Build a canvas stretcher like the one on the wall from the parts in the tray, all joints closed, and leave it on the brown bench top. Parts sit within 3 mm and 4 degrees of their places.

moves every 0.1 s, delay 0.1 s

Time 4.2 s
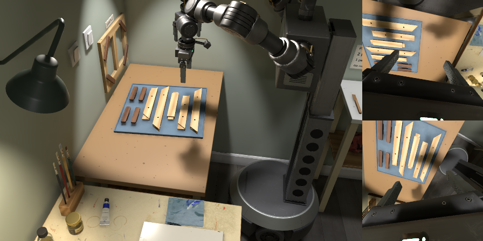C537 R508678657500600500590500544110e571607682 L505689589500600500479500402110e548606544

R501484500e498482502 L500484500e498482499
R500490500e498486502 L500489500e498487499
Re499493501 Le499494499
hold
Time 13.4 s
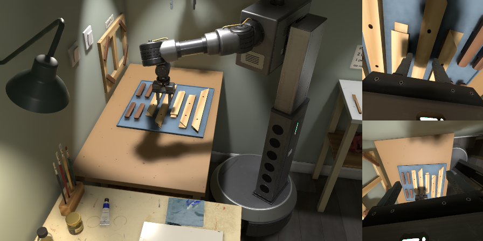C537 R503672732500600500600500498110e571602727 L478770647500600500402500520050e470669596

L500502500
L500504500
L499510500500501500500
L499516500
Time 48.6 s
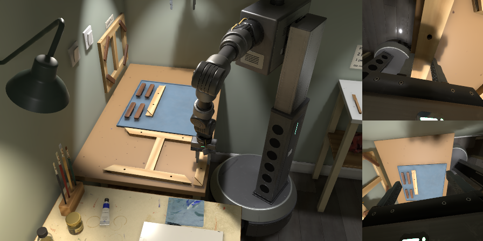C537 R503672732500600500600500498110e571602727 L526782549500600500402500519039e524654523

hold
hold
L499500501e494499503
L497500502e490499505
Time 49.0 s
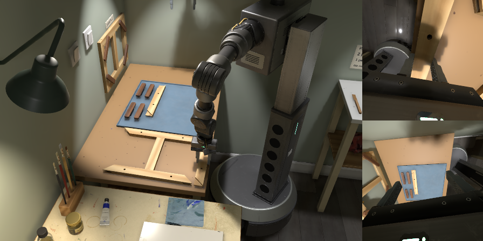C537 R503672732500600500600500498110e571602727 L526782549500600500402500519039e523654523

L495500502e489500506
L490500503e489500506
L486500503e488500507
L485500504e488500507
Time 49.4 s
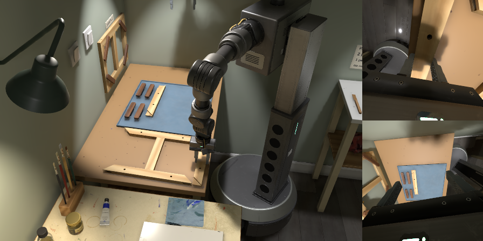C537 R503672732500600500600500498110e571601727 L523782550500600500402500519039e518653526

L485500503e490499506
L486500503e492501505
L487500503e494501504
L492500502e495500503
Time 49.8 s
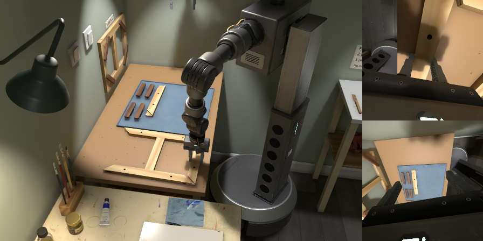C537 R503672732500600500600500498110e571602727 L516782551500600500402500519039e514653528

L496500501e497500502
hold
hold
hold
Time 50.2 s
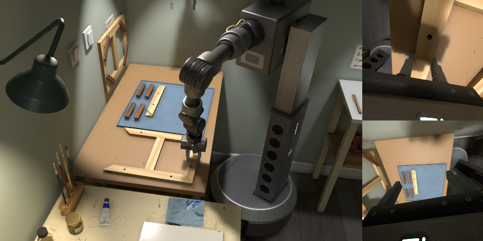C537 R503672732500600500600500498110e571602728 L515782551500600500402500519039e514653528

L500500500500501500511
hold
hold
hold
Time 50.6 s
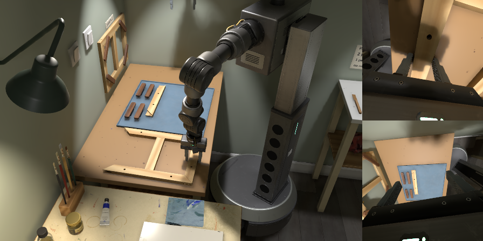C537 R503672732500600500600500498110e571601727 L514782551500600500402500520050e514653528

L501498500
L501495500
L500488500
L499477501
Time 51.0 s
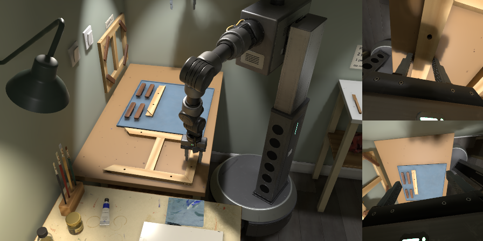C537 R503672732500600500600500498110e571601727 L515780551500600500402500520050e516651527

L497471507
L492470516
L485477529
L477487542
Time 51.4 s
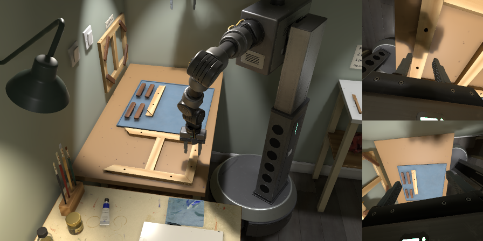C537 R503672732500600500600500498110e571601727 L512768556500600500402500520050e520645525

L471495551
L469499555
L469500555
L469500556
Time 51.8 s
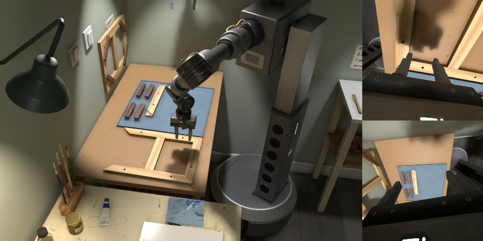C537 R503672732500600500600500498110e571601727 L500766578501600500402500520050e505656534

L470500556
L470500557
L470501555e465524543
L470501555
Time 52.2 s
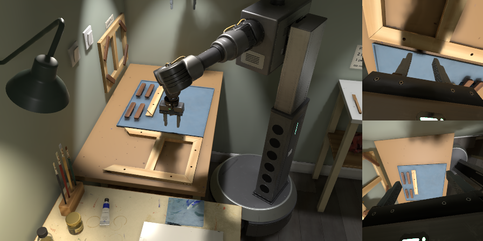C537 R503672732500600500600500498110e571602727 L486766602501600500402501520050e489670551

L469502555
L470505556
L471506555
L472506554e480507555
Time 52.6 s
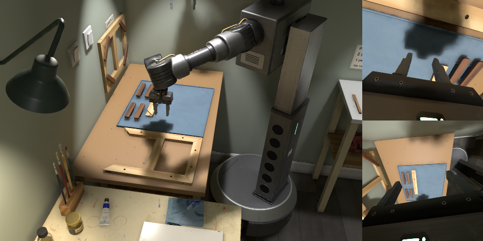C537 R503672732500600500600500498110e571602727 L473768626501600500402501520050e478677573

L474506547e484501550
L479505538e490501539
L487504525
L494502512
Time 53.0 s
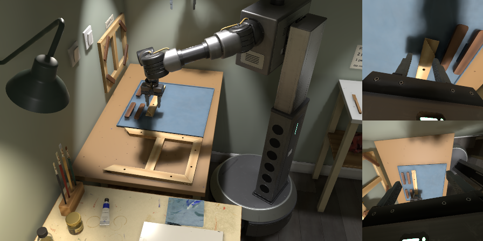C537 R503672733500600500600500498110e571601728 L462770645501600500402501520050e472678591

L498500503
L499500500
L500500500
hold
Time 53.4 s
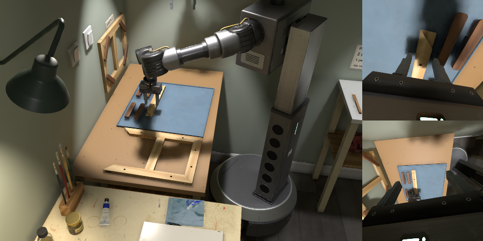C537 R503672732500600500600500498110e571601728 L461771646500600500402500520050e472678592

hold
hold
L500501500
L500504500
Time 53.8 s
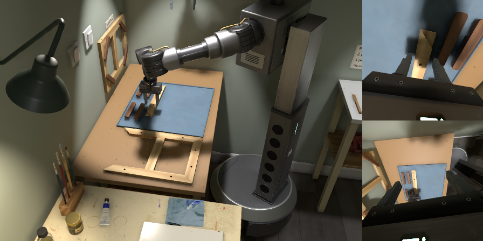C537 R503672732500600500600500498110e571601728 L461771646500600500402500520050e472679592

L500510500
L500516500500499501500
L500518501
L500518500
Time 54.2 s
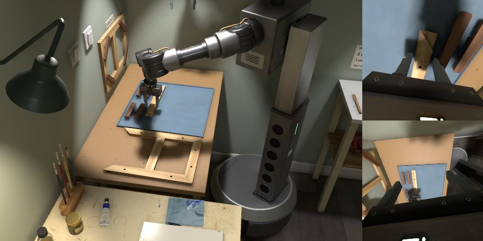C537 R503672732500600500600500498110e571601728 L461776647500600500402500519050e473682594

L500512500
L500506500500500500460
L501502501500500500460
L501500500500500500460
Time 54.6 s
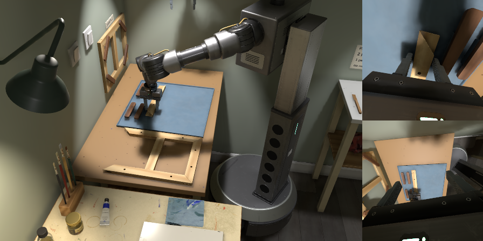C537 R503672732500600500600500498110e571601728 L461780646500600500402500519049e473684594

L500499500500500500460
L500499500501500500490
L500496501501500500490
L500492500500501500490
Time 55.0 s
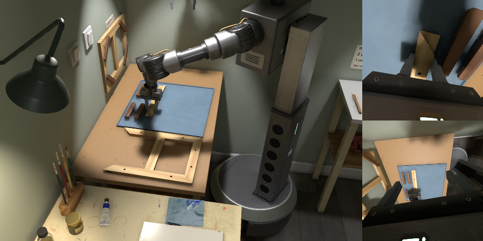C537 R503672732500600500600500498110e571601728 L461780646500600500402500519039e473684594

L500482500
L500473499500502500500
L497470496500507500500
L494475491500514500500
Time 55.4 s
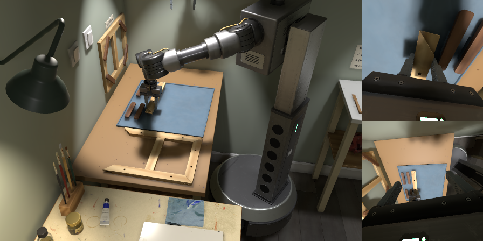C537 R503672732500600500600500498110e571601728 L461772646499600500403499522039e472679592

L490484487500522500500
L487493483500528499500
L485498481500531499500e501490488
L484499480500532500500e501490488
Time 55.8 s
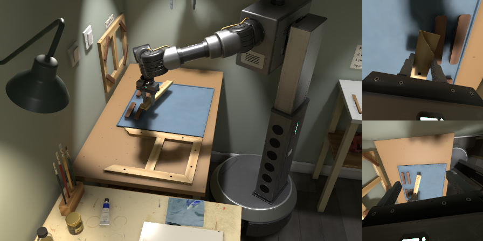C537 R503672732500600500600500498110e571601728 L456766640501600500417500555039e473674587

L485499481501532501500e502493487
L485500480501532501500e502494488
L485499481500533500500
L485499480500533500500
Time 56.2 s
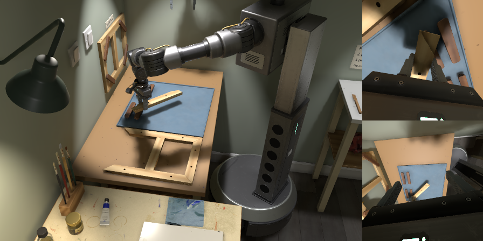C537 R503672732500600500600500498110e571601728 L449766631500600500452500588039e473671582

L485500481500533500500
L486500481500533500500
L485499480500533500500
L485499480500533500500
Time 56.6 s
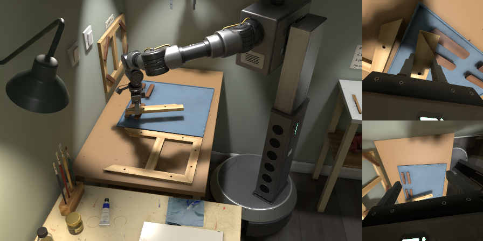C537 R503672732500600500600500498110e571601728 L443766623500600500500500600039e474669579

L485499481500533500500
L485499481500533500500
L485499480500533500500
L486500480500533500500
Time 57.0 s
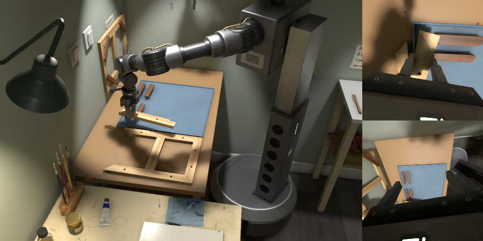C537 R503672732500600500600500498110e571601728 L436766614500600500548500588039e475668577

L486500481500534500500
L485499481500533500500
L485499481499533500500e499494504
L485499481499533500500e499494505
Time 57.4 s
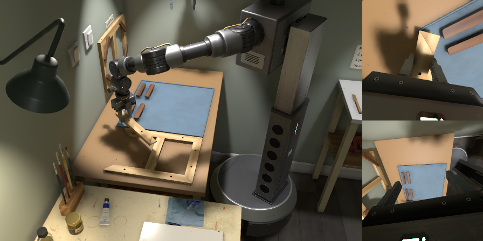C537 R503672732500600500600500498110e571601728 L430766606500600501584499554039e474666577

L485500481500533500500e497497506
L485502481500532500500
L487508481499530500500
L488515484499527501500
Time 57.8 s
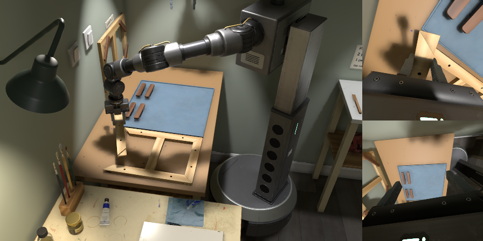C537 R503672732500600500600500498110e571601728 L423767597500600501600500508039e473666581

L492521489500520501500
L495523494500512500500
L498523496499506500500
L499521499
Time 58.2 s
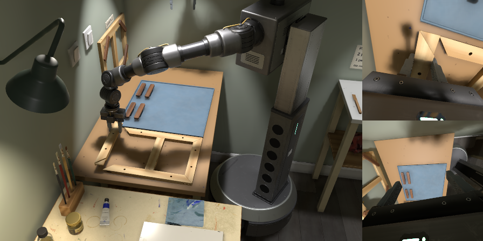C537 R503672732500600500600500498110e571601728 L420776593500600500598500482039e473673586

L500514500
L501507500
L501502500
hold
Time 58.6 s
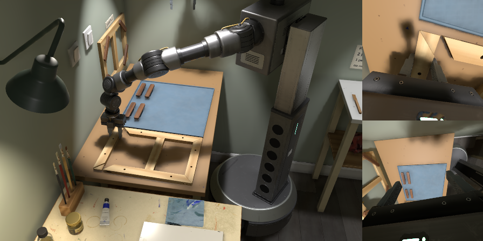C537 R503672732500600500600500498110e571601728 L420782593500600500598500481039e473677588

hold
hold
hold
hold
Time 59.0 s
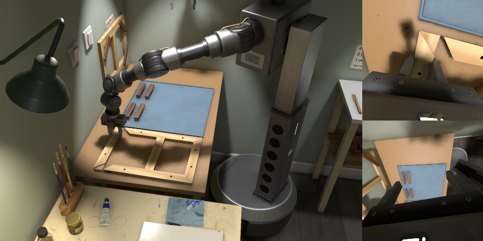C537 R503672732500600500600500498110e571601728 L420782593500600500598500481039e473677588

L502500500
L505500500
L510500498
L514500497
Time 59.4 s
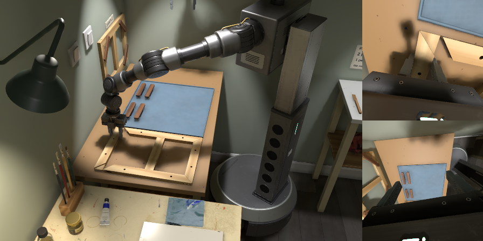C537 R503672732500600500600500498110e571601728 L421782593500600500598500481039e473675585

L517500496
L516500496
L514500497
L512499498
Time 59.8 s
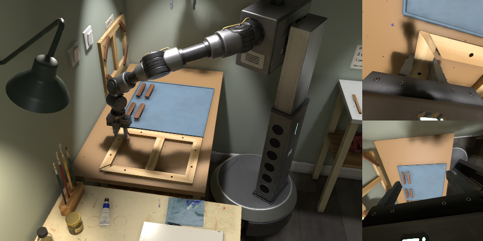C537 R503672732500600500600500498110e571601728 L428782591500600500598500481039e475672577

L507499499
L503499499
hold
hold
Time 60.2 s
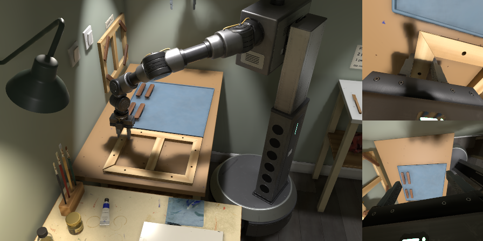C537 R503672732500600500600500498110e571601728 L431782591500600500598500481039e476672575

hold
hold
L500500499
L500500498
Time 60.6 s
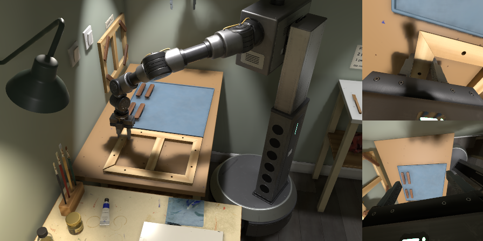C537 R503672732500600500600500498110e571601728 L431782591500600500598500481039e476672575

L501499498
hold
hold
hold
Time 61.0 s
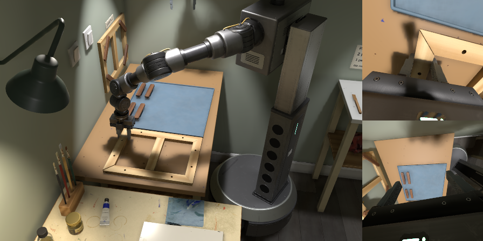C537 R503672732500600500600500498110e571601728 L431782590500600500598500481039e476672575

L500500500500500500511
hold
hold
hold
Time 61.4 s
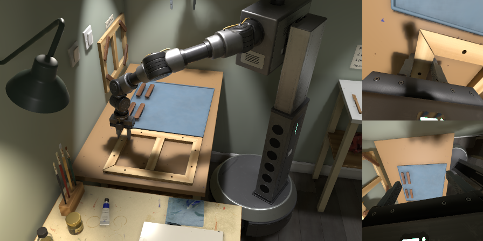C537 R503672732500600500600500498110e571601728 L431782590500600500598500481050e476672575

L500498500
L500495500
L500487500
L501477499500499500500
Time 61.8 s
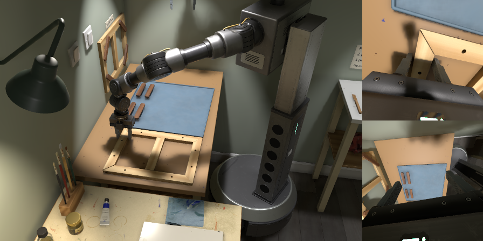C537 R503672732500600500600500498110e571601728 L431780590500600500598500481050e476670574

L502471495500496500500
L504472488500491500500
L506479478500483500500
L509489468500475500500
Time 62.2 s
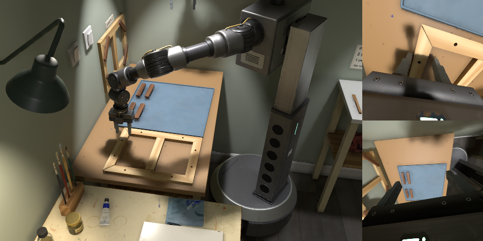C537 R503672732500600500600500498110e571601728 L432769586500600500600500491050e479664565

L511497461500471500500
L512499457500468500500
L512500457500467499500
L512500457500467500500
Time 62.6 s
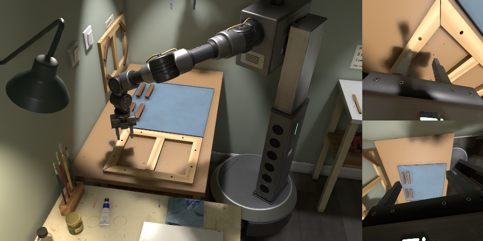C537 R503672732500600500600500498110e571601728 L436767569500600500594500535050e486664554

L512501457500467500500
L512503457500467500500
L512505457500467500500
L512506457500467500500
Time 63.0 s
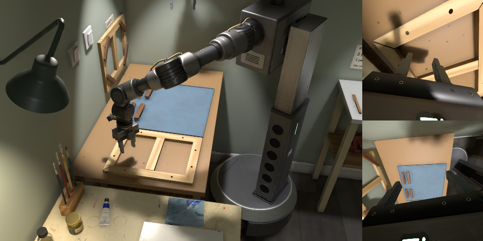C537 R503672732500600500600500498110e571601728 L442768551500600500565500576050e493664545

L512507460500469500500
L510506464499473500500
L508505472499479500500
L505503483500487501500
